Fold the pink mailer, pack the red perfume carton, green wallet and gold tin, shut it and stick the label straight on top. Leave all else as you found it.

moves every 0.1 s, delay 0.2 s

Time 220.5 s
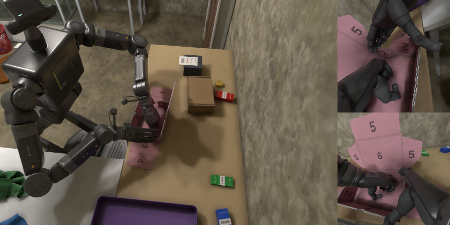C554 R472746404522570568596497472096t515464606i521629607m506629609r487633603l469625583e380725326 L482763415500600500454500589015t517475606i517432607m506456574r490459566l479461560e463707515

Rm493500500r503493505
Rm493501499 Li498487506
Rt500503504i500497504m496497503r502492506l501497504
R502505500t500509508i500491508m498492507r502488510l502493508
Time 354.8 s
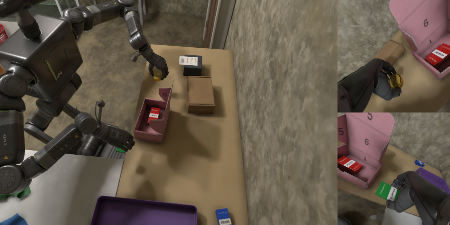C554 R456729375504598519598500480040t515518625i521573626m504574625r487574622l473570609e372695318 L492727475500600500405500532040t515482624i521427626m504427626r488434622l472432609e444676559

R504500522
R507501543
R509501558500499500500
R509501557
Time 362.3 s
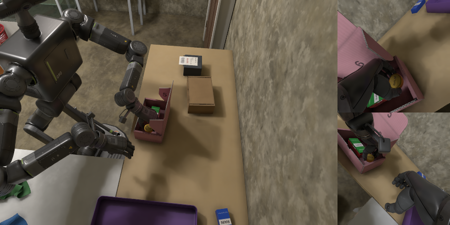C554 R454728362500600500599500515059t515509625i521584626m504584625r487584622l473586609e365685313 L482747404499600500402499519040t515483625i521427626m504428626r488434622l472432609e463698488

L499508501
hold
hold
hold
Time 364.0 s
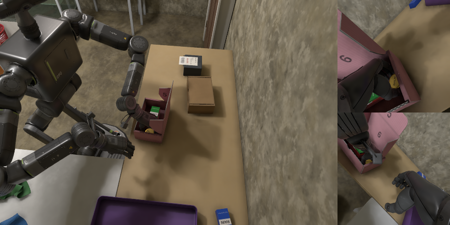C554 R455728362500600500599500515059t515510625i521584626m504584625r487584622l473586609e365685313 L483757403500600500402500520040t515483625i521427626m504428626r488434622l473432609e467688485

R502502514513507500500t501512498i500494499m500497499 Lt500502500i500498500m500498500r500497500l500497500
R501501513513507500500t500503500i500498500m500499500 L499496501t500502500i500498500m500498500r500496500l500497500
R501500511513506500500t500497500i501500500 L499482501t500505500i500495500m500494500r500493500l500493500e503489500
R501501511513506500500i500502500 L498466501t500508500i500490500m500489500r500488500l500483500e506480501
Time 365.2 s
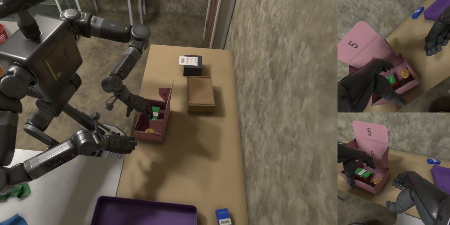C554 R457730377506586551599500488050t515515624i521579625m504580625r487580622l473582609e362691315 L470732409500600500402500520096t515509624i521398625m504396626r488397622l472399604e471675491

R509504513509505500500 L490460553502500509500i500498499e497476550
R510505512508504500500 L498458541502500507500e495476541
R511504511507503500500 L515454514e497473517
R513504510505503500500 L530450488501500502500e501472496
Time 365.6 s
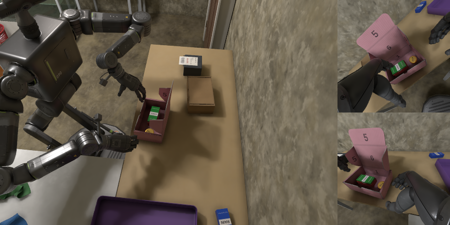C554 R460732383511576564598503480050t515515624i521579625m504580625r487580622l473582609e362696317 L460717433490599501402490519096t515512623i521396625m504394625r488393622l472397603e472668510

R517504508 L539448472e503472481
R521504506e520509508 L541448468e502472475
R523503506500500500500 L540453468
R521502506 L536462471
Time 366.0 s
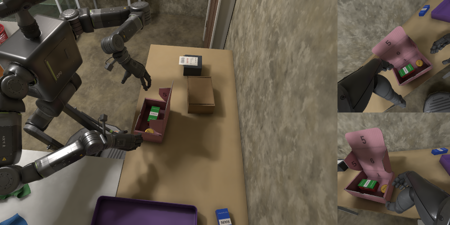C554 R464733387514571569597505476050t515515624i521579625m504580625r487580622l473582609e366701320 L467700434487599502403486519096t515512623i521398625m504394625r488393622l472397603e471657511

R513502505 L523477482
L508490493
hold
hold
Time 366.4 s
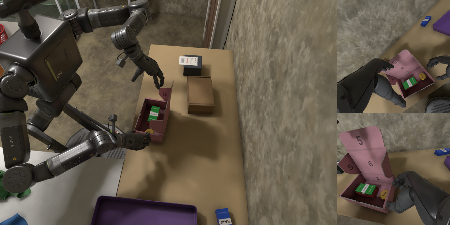C554 R474735389513571569597505476050t515515624i521579625m504580625r487580622l473582609e374704323 L483683420486599503403485519096t515512623i521398625m504394625r488393622l472397603e471649501

hold
hold
hold
L500500502
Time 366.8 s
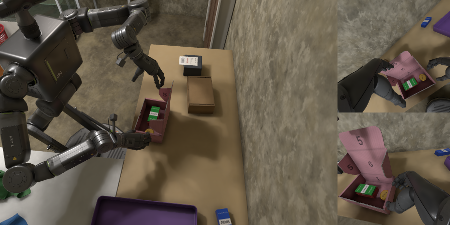C554 R473735389514571569597505476050t515515624i521579625m504580625r487580622l473582609e374704323 L483682420486599503403486519096t515512623i521398625m504394625r488393622l472397603e471649501

R499498502 L500500502
hold
hold
hold
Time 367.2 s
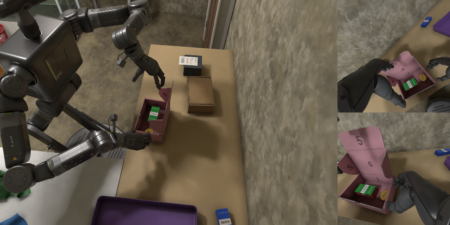C554 R474735389514571569597505476050t515515624i521579625m504580625r487580622l473582609e374704323 L483682420486599503403486519096t515512623i521398625m504394625r488393622l472397603e471649501

R501506508
R503513514
R503517514
R501515508
R499513504
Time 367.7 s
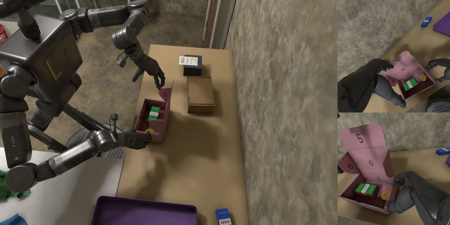C554 R474737391513571569597505476050t515515624i521579625m504580625r487580622l473582609e375706325 L483683420486599503403486519096t515512623i521398625m504394625r488393622l472397603e472649501

R499512501
R498512501t497500500
Rt495501500
Rt493501500i499502501
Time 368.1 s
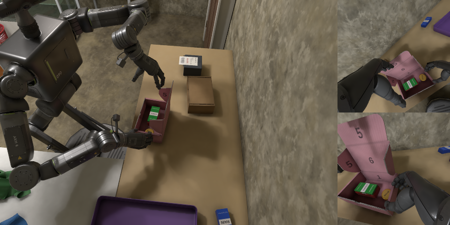C554 R475741393514570570597504476050t519514624i522578625m504580625r487580622l473582609e375708327 L483682420487599503403486519096t515512623i521398625m504394625r488393622l472397603e472649501

Rt492501500
Rt491501500i498502501
Rt490501499 L512501497
Rt489501499 L532503490
Rt489501499i498503500 L543511486
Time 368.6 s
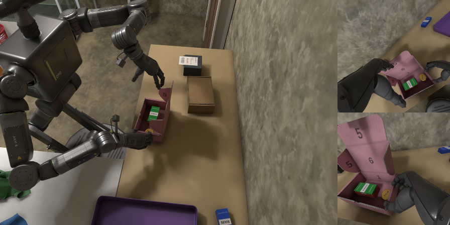C554 R475741393515570570597503476050t520514624i522578625m504580625r487580622l473582609e375709327 L483682420487599503403486519096t515512623i521398625m504394625r488393622l472397603e472649501

Rt488501500i497502500 L539522488
Rt487502500 L518530495e502514496
L492530502e501512506
Rt487502499i498503500 L468522507
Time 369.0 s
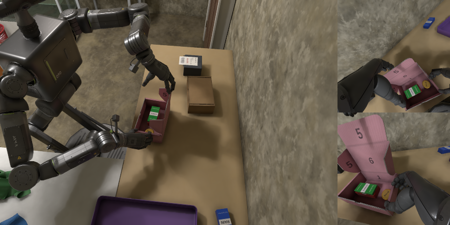C554 R475741393515570570597503476050t519514624i522579626m504580625r487580622l473582609e375709327 L494685416486599503403486519096t515512623i521398625m504394625r488393622l472397603e472652496

Rt486502499 L453510510
Rt486502499 L447509511
Rt485502499i498503500 L446510511
L449517510i500495498e501507501
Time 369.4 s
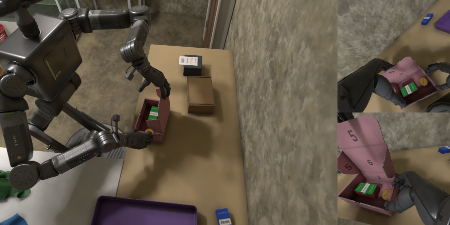C554 R475741393515570570597504476050t518514625i521579625m504580625r487580622l473582609e375708327 L487696417487599502403487519096t515512623i521398625m504394625r488393622l472397603e472656499

Rt484502498m501499501 L450524510i500495498e501501499
L455530509i500495498e501499496
Rt483502498i499503500m501498501 L458535508i500495498e501506492
Rt483502498 L463542507500501500500
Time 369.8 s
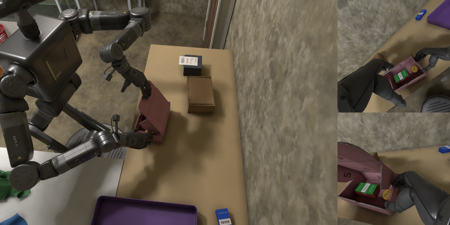C554 R475741393514570570597504476050t518515625i521579625m504580625r487580622l473582609e375709327 L466702421487599502403487519096t515512623i521396625m504394625r488393622l472397603e472658500

L468546507500501498500i501496499
Rt482502497 L474550506499500495500
L478552505498500491500i500499500m500502500e497532480
Rt481503497 L484552503498500490500i500502501e495532479
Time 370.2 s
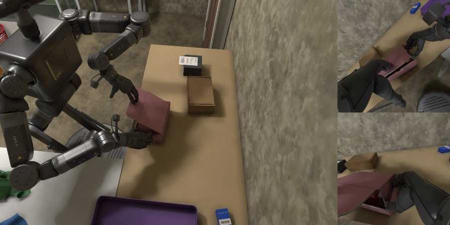C554 R475741393515570570597504475050t518514625i521579625m504580625r487580622l473582609e375709327 L450718424489599502403489520096t515512623i521393624m504392625r488393622l472397603e473664496

Rt481503498 L489549502498500491500m500503500e493530481
Rt480503498 L494544502499500493500e493528486
Rm501498500 L495540502e493528493
L496536502500500499500m500504502e492529499
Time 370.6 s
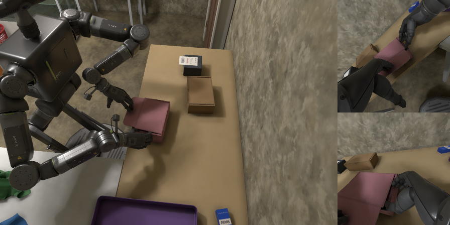C554 R475741393515570570597504475051t517514624i521579625m504580625r487580622l473582609e375709327 L444736426500600500402500520096t515512623i521393624m504393625r488393622l472397603e471676488

Rt479503497 L497533502m500505502e493524502
L505520500500500500500
L516500498500499499500m500499500
Rt478503497 L524481496499499498500
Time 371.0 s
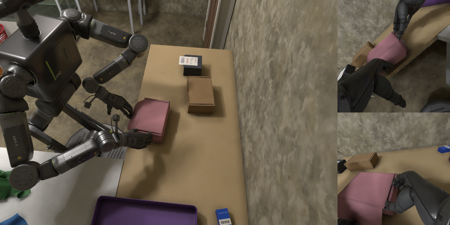C554 R475741393515570570597505475050t517515624i521580625m504580626r487580622l473582609e375709327 L441751426506600499402507520096t515512623i521394624m504395625r488393622l472397603e468687486

L527471496m500495499r500497499e509472508
R499512501498499501500t478502497i500501501m502497499 L526469496500500498500m500494499r500496499e510466506
L526471496500500498500m500493499r500496499e507469505
Rm502497499 L528478495499500495500m500493499e505478507
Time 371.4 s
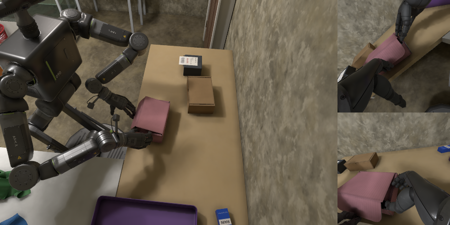C554 R475741393515570570597505475051t517515624i521580625m504580626r487580622l473582609e375709327 L447749425508600498402508519096t515512623i521395625m504398626r488396622l472397603e469683488

L533488494498500490500r500497499e503487504
L536495494498500486500m500494499e501492499
Rt479502497i499501500m501498500 L537497494497500486500r500501500e501493500
Rm500498500 L522495496498500493500
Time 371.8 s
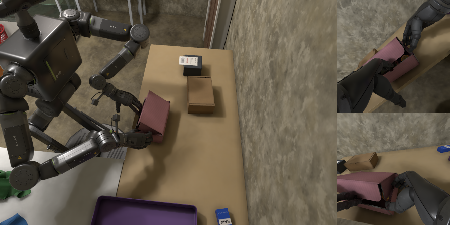C554 R475740393515570570597505475050t516514624i521580626m505579625r487580622l473582609e376709327 L455741423513599497403513519096t515512623i521394624m504395626r488393621l472397603e471674489

Ri499501499 L497493501501500504500m501497499
L477488505503500513500
Rm500498501 L468484507503500516500m501500499
Rt480503497i500501500 L467479507503500515500e502491503
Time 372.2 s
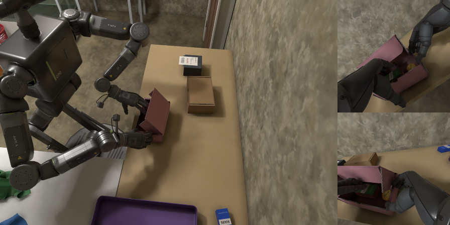C554 R475740393515569570597505475050t516514624i521579626m504579625r487580622l473582609e376709327 L465739422525597495405526519096t515512623i521394624m504391625r488393621l472397603e471672489

Rm501499501 L467476507503501514500m500501500e501485498
L473469505502501511500m500501500e502470496
Rt481503498m501500501 L483462504501500507500m500502500e501455496
L492465502m500502501e499456496
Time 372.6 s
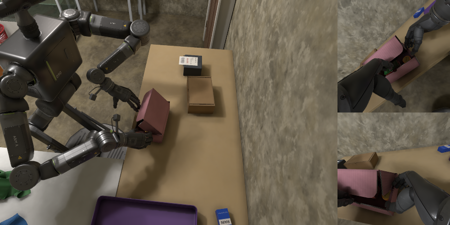C554 R475741393514570570597505475050t516514624i521580625m504578625r487580622l473582609e376709327 L451731424506600499402506519096t515512623i521394624m505391624r488393621l472397603e472669490

L497480501e498474497
Rm500501500 L500494501
Ri500500501
hold
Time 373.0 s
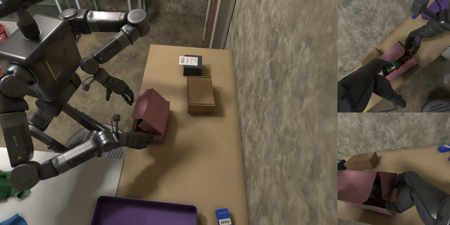C554 R475740393514570570597505475050t516514625i521580625m504578625r487580622l473582609e376708327 L446719425500600499402501519096t515512623i521394624m505393625r488393621l472397603e472654488

Ri500499500
Rt482502497
Rm500501501 L502500500
L503500500
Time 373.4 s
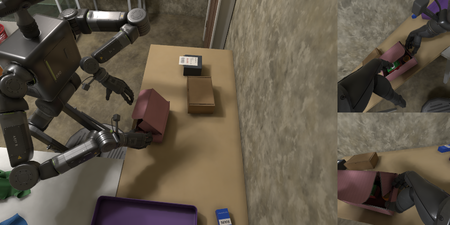C554 R475740393514569571597506475050t516514625i521580626m504578625r487580622l473582609e376708327 L446719425500600500402500519096t515512623i521394624m505394626r488393621l472397603e472654489

Rm501502501
Rt482502498i499499500m501502501
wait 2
Rm501503501 L515484497501500504500t500495501i500505501m499506500r500506500l500505503
L529471494501499507500t500490501i500511501m499511500r500512500l500508504
